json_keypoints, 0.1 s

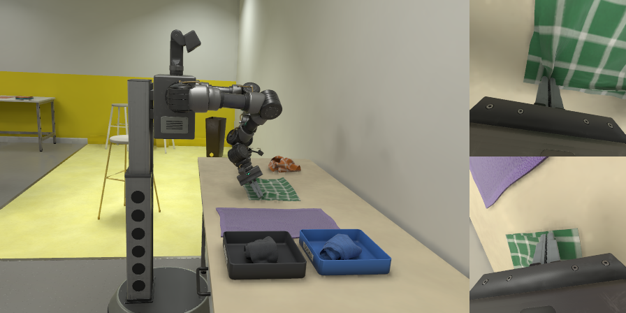R 430 -209 845, 47 -28 -83, -86 6 -51, 2. L 407 74 840, 0 0 -100, -7 -100 0, 2. Base. Camera 56 -1819 1385, 15 96 -22, 99 -14 5
{"right": {"points": [373.4, -175.7, 944.8, 439.7, -209.8, 850.1, 421.0, -208.5, 839.1]}, "left": {"points": [406.9, 74.1, 960.0, 406.5, 63.0, 839.9, 408.1, 85.2, 840.0]}, "base": [0.0, 0.0, 0.000]}

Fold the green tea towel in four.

{"right": {"points": [372.4, -176.6, 945.1, 443.9, -211.2, 853.4, 413.1, -208.9, 835.5]}, "left": {"points": [406.4, 78.1, 957.8, 405.3, 60.1, 837.8, 408.0, 96.2, 837.8]}, "base": [-0.1, 0.0, 0.000]}
